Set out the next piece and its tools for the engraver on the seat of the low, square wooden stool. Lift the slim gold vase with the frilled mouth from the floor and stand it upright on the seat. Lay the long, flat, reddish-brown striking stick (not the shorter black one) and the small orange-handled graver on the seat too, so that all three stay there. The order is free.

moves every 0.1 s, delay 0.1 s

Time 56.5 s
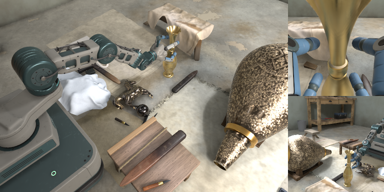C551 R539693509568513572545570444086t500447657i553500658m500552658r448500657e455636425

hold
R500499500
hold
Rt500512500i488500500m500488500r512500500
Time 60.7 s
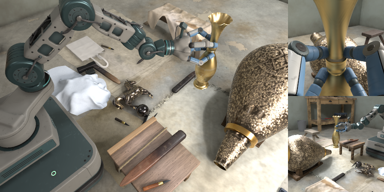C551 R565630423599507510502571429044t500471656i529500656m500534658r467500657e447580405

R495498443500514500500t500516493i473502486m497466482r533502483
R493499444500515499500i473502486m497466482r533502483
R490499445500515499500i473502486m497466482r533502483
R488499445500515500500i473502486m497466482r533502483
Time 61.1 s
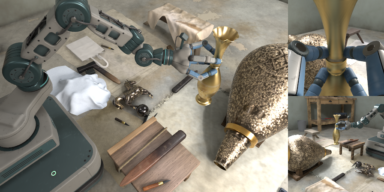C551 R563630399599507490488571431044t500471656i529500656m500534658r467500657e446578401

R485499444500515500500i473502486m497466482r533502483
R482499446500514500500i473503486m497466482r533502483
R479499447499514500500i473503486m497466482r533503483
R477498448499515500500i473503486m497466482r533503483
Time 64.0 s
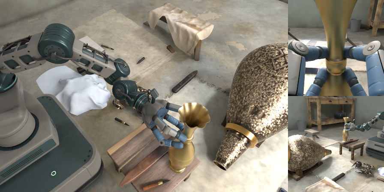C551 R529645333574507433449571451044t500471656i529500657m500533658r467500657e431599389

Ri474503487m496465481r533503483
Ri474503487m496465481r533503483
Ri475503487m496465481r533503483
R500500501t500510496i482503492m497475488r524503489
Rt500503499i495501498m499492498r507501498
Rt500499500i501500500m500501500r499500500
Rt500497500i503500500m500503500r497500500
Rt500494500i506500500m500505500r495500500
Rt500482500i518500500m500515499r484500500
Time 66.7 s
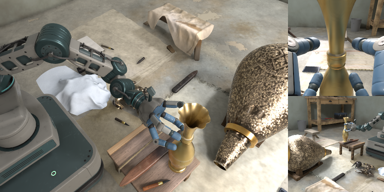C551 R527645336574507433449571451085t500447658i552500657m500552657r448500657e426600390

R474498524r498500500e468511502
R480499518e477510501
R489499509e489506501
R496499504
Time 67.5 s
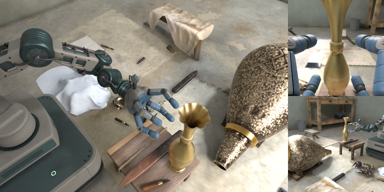C551 R514644347574507433449571451100t500441657i559500657m500559657r441500657e412605391

hold
hold
hold
hold
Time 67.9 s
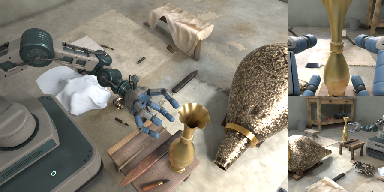C551 R514644347574507433449571451100t500441657i559500657m500559657r441500657e412605391

done
